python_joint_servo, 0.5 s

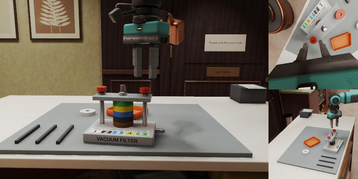R joints 7 4 87 0 89 64, 693 -75 178, 0 0 -100, 94 33 0, 38. Base. Camera 219 211 231, 87 -47 -17, -47 -88 0
arm.servo_j([0.118, 0.066, 1.516, 0.000, 1.553, 1.113])
arm.gripper.move(0.038)
base.move(0.000, 0.000, 0.000)

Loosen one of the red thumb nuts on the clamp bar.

arm.servo_j([0.119, 0.064, 1.586, 0.000, 1.486, 1.132])
